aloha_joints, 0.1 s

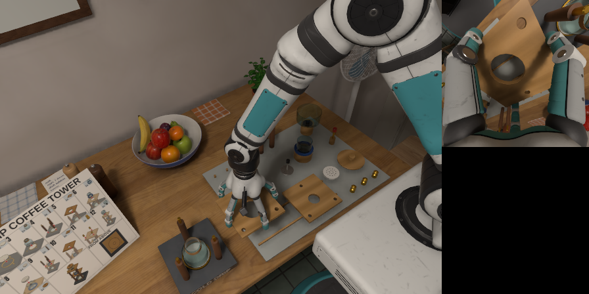R joints -32 29 127 0 25 32, 407 217 183, 0 0 -100, 100 0 0, 151, tips 0 -89 147, 79 -27 147, 47 65 148, -48 66 148, -79 -27 147. Torso joints 778. Base. Camera -6 464 949, 62 -29 -73, -51 -85 -10
[-0.558, 0.498, 2.211, -0.005, 0.431, 0.565, 0.96, 0.000, -0.089, 0.147, 0.079, -0.027, 0.147, 0.047, 0.065, 0.148, -0.048, 0.066, 0.148, -0.079, -0.027, 0.147, 0.778, 0.000, 0.000, 0.000]

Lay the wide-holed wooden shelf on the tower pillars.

[-0.636, 0.510, 2.106, 0.002, 0.527, 0.637, 0.86, 0.000, -0.075, 0.151, 0.057, -0.023, 0.151, 0.045, 0.051, 0.150, -0.046, 0.053, 0.150, -0.057, -0.024, 0.151, 0.778, 0.000, 0.000, 0.000]
